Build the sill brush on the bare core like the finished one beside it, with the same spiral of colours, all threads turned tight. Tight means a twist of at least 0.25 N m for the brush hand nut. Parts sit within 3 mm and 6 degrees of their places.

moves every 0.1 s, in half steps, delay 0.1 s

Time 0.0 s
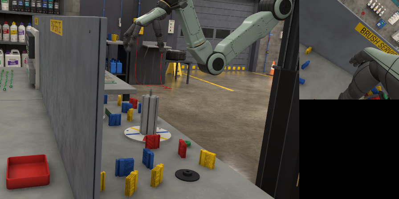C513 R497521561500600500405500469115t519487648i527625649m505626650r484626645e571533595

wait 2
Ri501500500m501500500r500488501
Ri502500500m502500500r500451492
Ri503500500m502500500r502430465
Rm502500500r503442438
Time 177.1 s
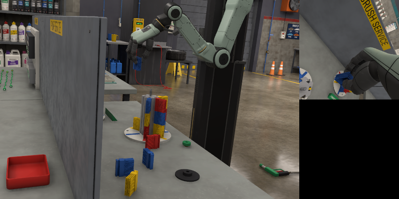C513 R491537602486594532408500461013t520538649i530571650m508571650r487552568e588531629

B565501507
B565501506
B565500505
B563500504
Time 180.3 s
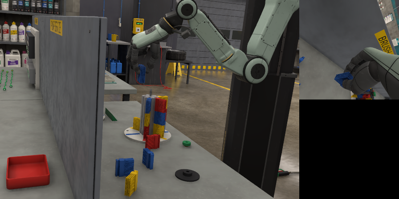C513 R494537540495594534401500487013t520538649i530571650m508571650r487552568e594531544

B498500434
B498500435
B498500437
B499500441
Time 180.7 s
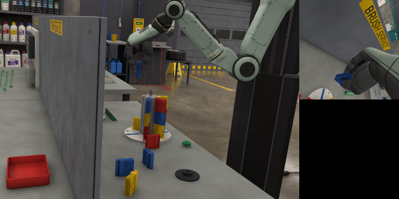C513 R491537565501594534400500505013t520538649i530571650m508571650r487552568e591531550

B499500444
R500498497 B498500449
B498500454
B499500460
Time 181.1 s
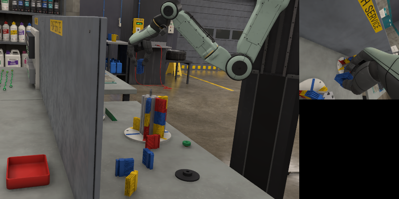C513 R493537589507594534403500522013t520538649i530571650m508571650r487552568e588531557

B499500467
B499500475
R500500497 B500500484
R500500497t502519494 B500500492
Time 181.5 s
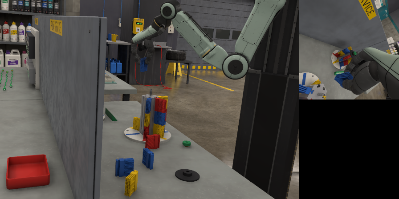C513 R496537604511594533406500533013t520538649i530571650m508571650r487552568e587531562

hold
hold
hold
R496516495500512500500
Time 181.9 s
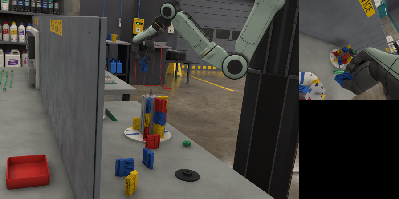C513 R496537605511594533406500534013t519538649i530571650m508572650r487552568e587531562

R490532490500524500500
R486536489500532500500
R487534490501536502500
R490532490501536502500
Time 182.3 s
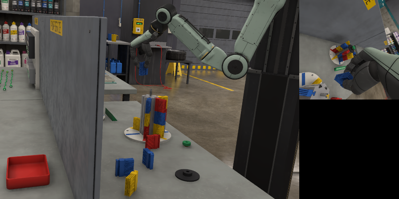C513 R494544603517594530414499551013t519538649i530571650m508572650r487552568e585531560

R491532492500536500500
R491532492500536500500
R491532492502536499500
R491532495502536499500
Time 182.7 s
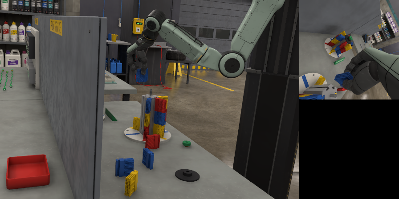C513 R492551601525594524432499573013t519538649i530571650m508572650r487552568e580529558

R491532495500536500500
R492532493500536500500
R493532495501534502500
R495534497501526502500
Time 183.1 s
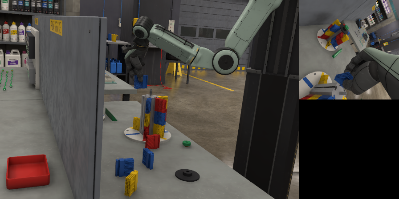C513 R491558600531594517455499589013t519538649i530571650m508572650r487552568e573526558

R496536495500518500500
R497522497
hold
hold
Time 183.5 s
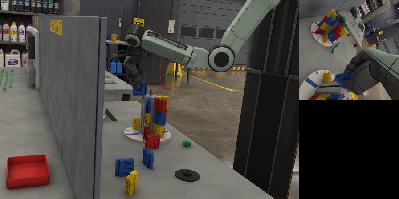C513 R490564599532594514465498594013t519538649i530571650m508572650r487552568e570525558

hold
hold
R500500497
R500504497
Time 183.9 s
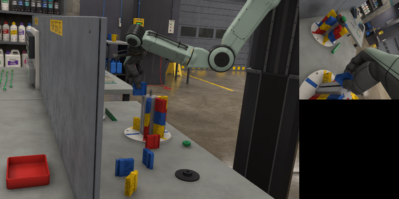C513 R490564599532594514465498594013t519538649i530571650m508572650r487552568e571525558

R499508498
R500508500
R500508500
R500508500
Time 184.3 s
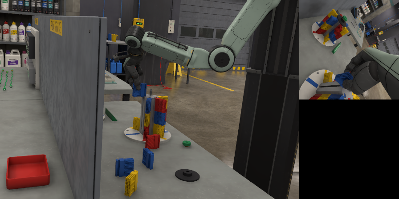C513 R490566599532594514465498594013t519538649i530571650m508572650r487552568e571525558

R500508500
R500506500
hold
hold
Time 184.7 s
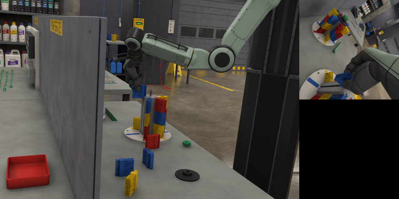C513 R490567599532594514465498594013t519538649i530571650m508572650r487552568e571525558

hold
R502516499
R502536499
R500550500
R500558500
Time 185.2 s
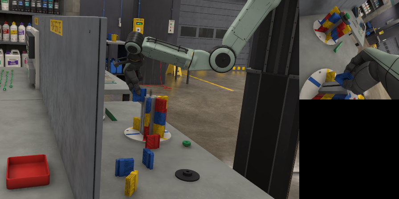C513 R490573599532594514465498594013t519538649i530571650m508572650r487552568e572525557

R500572500501500502500
R500584500
R500588500
R500586500
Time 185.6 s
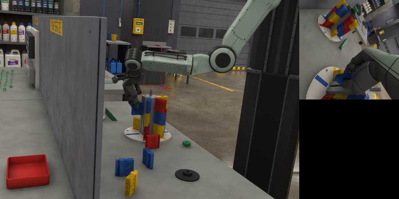C513 R490592599532594514465498594013t519538649i530571650m508572650r487552568e571525557

R502578499
R502568499
R500552500
R500536500
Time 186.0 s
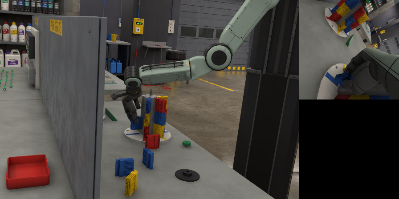C513 R490608599532594514465498594013t519538649i530571650m508572650r487552568e567523558

R500522500
R500510500
R500504500
hold
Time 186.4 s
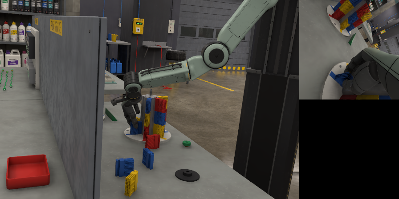C513 R490611599532594514465498594013t519538649i530571650m508572650r487552568e565522558

hold
Rt503514496i499491497m500494497
Rt501505499i500497499m500498499
Rt500499500i500501500m500501500
hold
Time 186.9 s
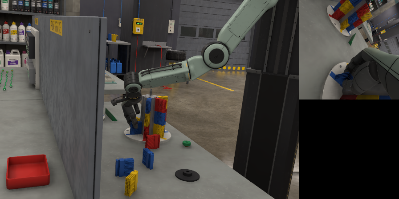C513 R490611599532594514465498594016t519537649i531571650m508573650r487552568e565522558

Ri499501500m500501500
Rt500499500m500501500
Rt500497500i500503500m500503500
hold
Ri500503500r500499501
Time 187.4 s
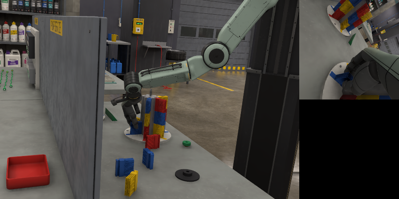C513 R490611599532594514465498594021t519535649i530574650m508575650r487552568e565522558

Rt500501500i500502500r500498505
R500494500i500502500m500501500r500499506
R500472500t501497500i500505500m500505500r500499507
R498452494t501495500i500506500m500506500r500499506
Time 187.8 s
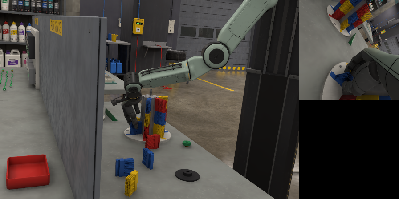C513 R490610599532594514465498594023t519535649i530577650m508576650r487550572e566522558

R490446462r500498505
R480454428499498498500t500498500r500499503
R472468405499496498500
R468482397499496498500
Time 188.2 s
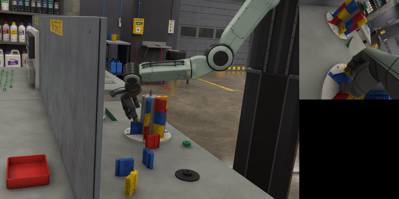C513 R488600591531594514464498593033t520530649i530582650m508582650r487548579e568524555

R471490395499496498500
R478490397499496498500
R503490402497496500500
R529492415497496500500
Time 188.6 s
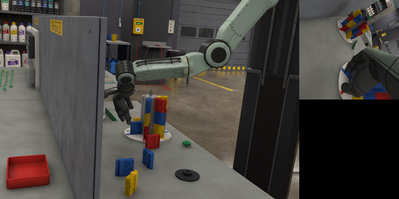C513 R482596565531594515461498592033t520530649i530582650m508582650r487548579e562520544

R557496459497496500500
R574498502
R583502526497498500500
R586510533
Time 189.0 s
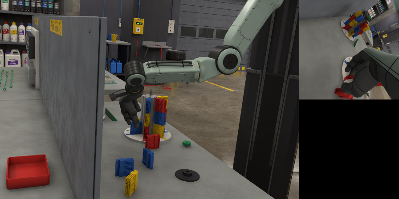C513 R495595558531594515458499591033t520530649i530582650m508582650r487548579e579528545

R575520532499498498500
R548528521
R523528510
R508516504502500499500
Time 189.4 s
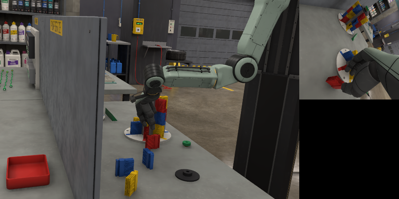C513 R508600563531594514457501590033t520530649i530582650m508582650r487548579e591532548

R501504502
hold
hold
R500516500
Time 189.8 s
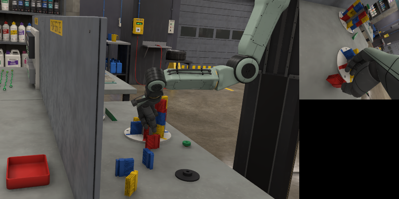C513 R509601564531594515457500590033t520530649i530582650m508582650r487548579e591532548

R498534501
R498542501
R500544500t500503500i500497500m500498500
R503538500t500506500i500493500m500494500
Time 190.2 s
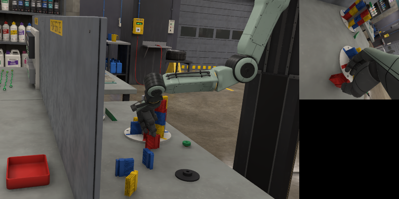C513 R508609564531594515457500590033t520530649i530582650m508582650r487548579e588532548

R503528500t500509500i500490500m500491500
R500514500t500511500m500490500
Rt500504500i500493500m500494500
Rt500500499i500497499m500499499
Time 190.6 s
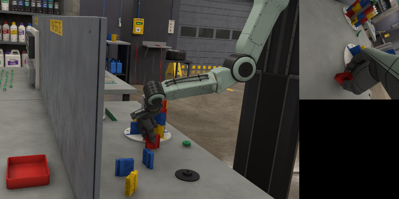C513 R509614564531594515457500590016t519538649i530573651m508573651r487548579e587531548

Rt501508497i500495498m499496498r500500499
Rt502516495i499493497m499494497r500500496
Rt502521494i499491497m499491496
R499496498r500500496
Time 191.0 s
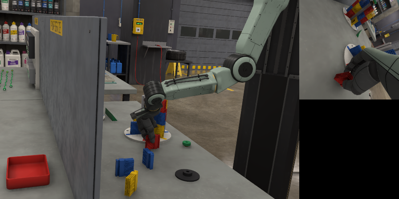C513 R509614564531594515457500590015t520538648i531572650m508572650r487549578e588532548

R493478498i498490497r500500497
R483458495r500500497
R456456484r500501497
R428462471500502500500
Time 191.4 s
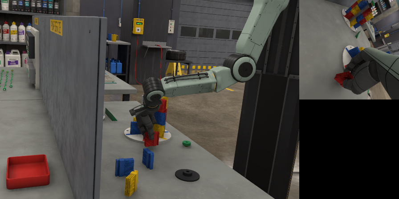C513 R506608563531594514457500590014t519539648i530572650m508572650r487549573e584530547

R410468468r500501497
R409470473502502499500
R422454496500504500500r500501497
R442432521
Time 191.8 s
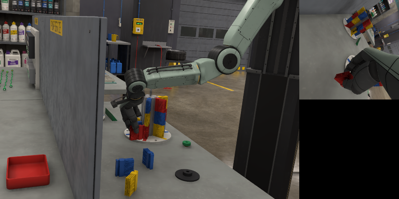C513 R487600557532594515459500591014t519539648i530572650m508572650r487550569e564521542

R471422544498502501500
R494420559501504502500t502518494r499501499
R507422566
R514426568502504499500
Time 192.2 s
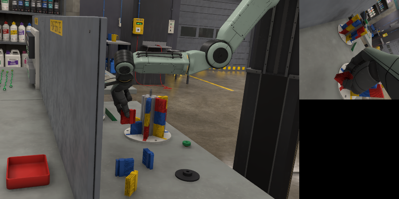C513 R481583567531594514461500592014t519539648i530572650m508572650r486551567e565521547

R520428569
R523430569502502499500
R525432572502504499500
R525438575
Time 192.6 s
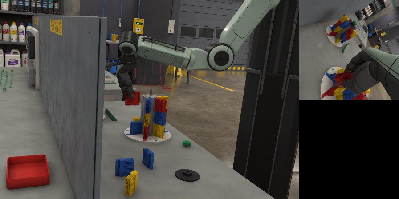C513 R485567582531594513463499593014t519539648i530572650m508572650r486551567e568524553

R524460574502502499500
R521484568
R514510543502502499500
R505528516
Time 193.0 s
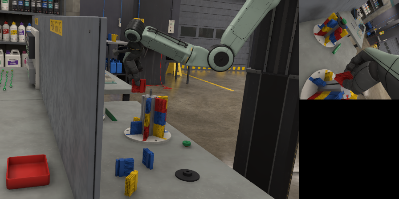C513 R490560598532594513465499594013t519539648i530572650m508572650r486551567e570525558

R503524503
R500508500501500502500
hold
hold
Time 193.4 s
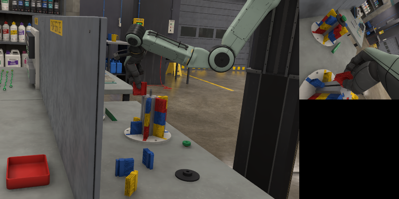C513 R490564599532594513465499594013t519539648i530572650m508572650r486551567e571525558

R500500497503498500500
R498502494503496500500
R498506494
R500508497
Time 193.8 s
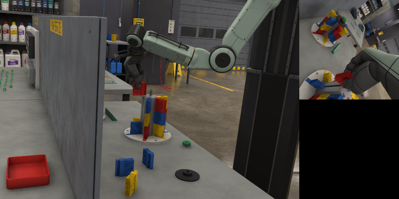C513 R490565598531594515464498593013t519539648i530572650m508572650r486551567e572525557

R501508502
R501508502
R500508500
R499508498
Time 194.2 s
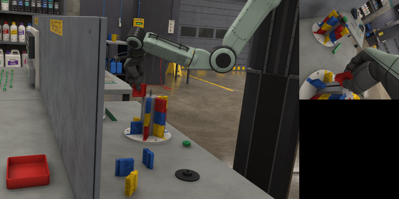C513 R490567598531594515464498593013t519539648i530572650m508572650r486551567e572526557

hold
R500502500
hold
hold
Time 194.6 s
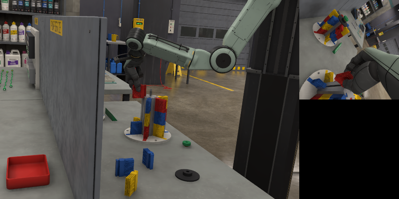C513 R490568598531594515464498593013t519539648i530572650m508572650r486551567e572526557

R500508500
R500518500
R500528500
R500536500
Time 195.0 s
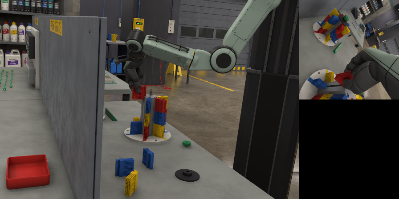C513 R490570598531594515464498593013t519539648i530572650m508572650r486551567e572526557

R500558500
R500578500
R500580497
R499568498
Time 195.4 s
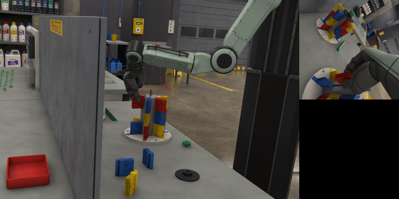C513 R490582599532594515464498593013t519539648i530572650m508572650r486551567e573526557

R500552500
R500536500
R500522500
R500512500
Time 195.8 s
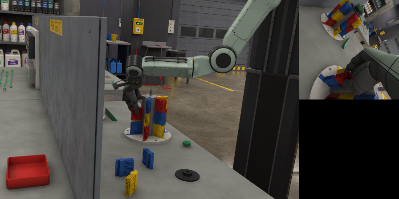C513 R490594598532594515464498593013t519539648i530572650m508572650r486551567e572526557

Rt502518494i498489496m500492497
hold
hold
Rt501509497i500494498m500496498
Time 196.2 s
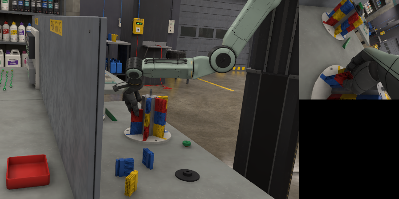C513 R490596598531594515464498593013t519539648i530571650m508572650r486551567e572526557

Rt501500500i501500500m499500500
Rt500499500i500501500m500501500
Rm500501500
Ri499501500m500501500
Rt500499500i500501500m500501500
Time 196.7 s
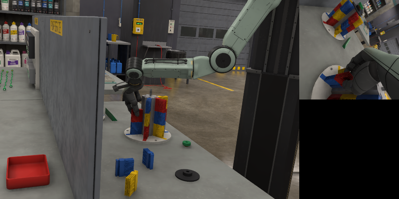C513 R490596598531594515464498593018t519537649i530574650m508575650r486551567e572526557

Rt500498500i500503500m500503500
Rt500497500
Rt500499500i500503500m500501500r500499502
Rr500498506
R500486500t501498500i500503500m500503500r501497508
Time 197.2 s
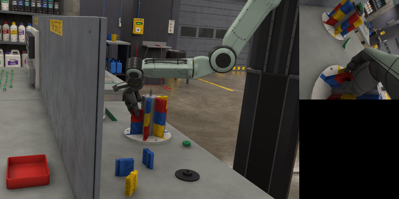C513 R490596598531594515464498593023t519535649i530577650m508577650r486551568e572526557

R500462500t501495500i500505500m500506500r501498508
R485452484r500499506
R460460457498500504500t500497500r500500504
R453474433496502508500
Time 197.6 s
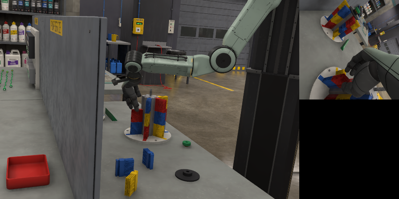C513 R486587594529595514464498593032t520530649i530582650m508582650r486548579e570525556

R468488413494502515500
R486498400492502519500
R504506397491502518500
R511508399491502518500
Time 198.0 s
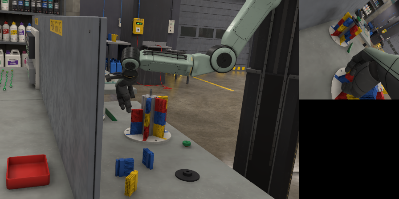C513 R481586576519598510465498594033t519530649i530582650m508583650r487548579e570525551

R515512401492502519500
R516512399492502519500
R516512399490502519500
R517514401490502519500
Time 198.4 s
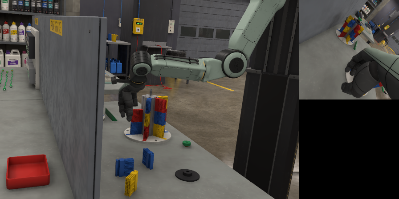C513 R484589550503600503467498594033t519530649i530582650m508583650r487548579e580529544

R517514401491500518500
R516512399492500519500
R515512398492502519500
R516516399491502518500
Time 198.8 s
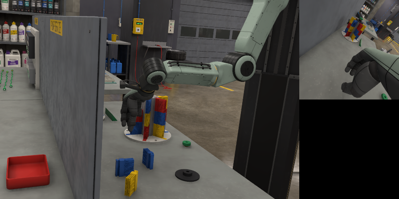C513 R488592528488599498468498595033t519530649i530582650m508583650r487548579e585530539

R515516401491502518500
R516520405491502518500
R515524413493500513500
R510528433496500508500
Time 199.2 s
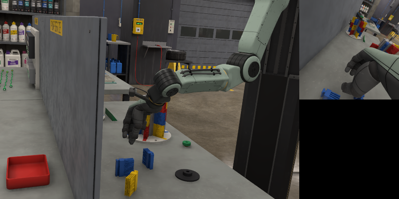C513 R491596507476597493470499595033t519530649i530582650m508583650r487548579e587529533

R504530458
R502526480497500500500
R501512494
R501502502
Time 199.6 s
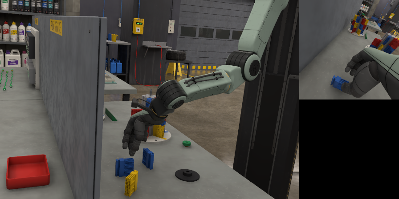C513 R491601501474596492470500595033t519530649i530582650m508583650r487548579e585528529

hold
hold
R500516500
R500534500
